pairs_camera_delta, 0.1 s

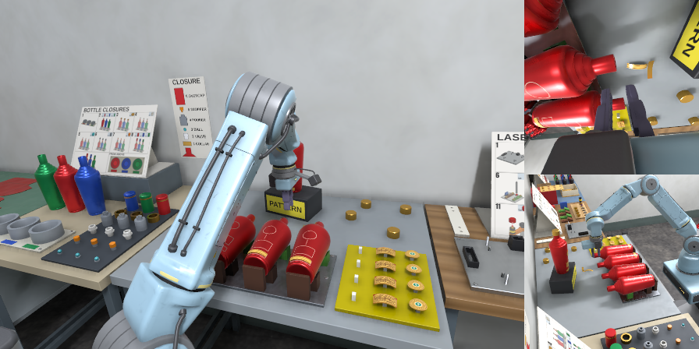R 72 87 894, 11 95 30, 37 -32 87, 19. Base. Camera 500, -8 -94 -34

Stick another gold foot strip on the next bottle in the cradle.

position x=+8 y=+6 z=+10 rotation rx=+1.7 ry=+15.5 rz=+5.3 | base forward=+0 left=+0 turn_left=+0.0
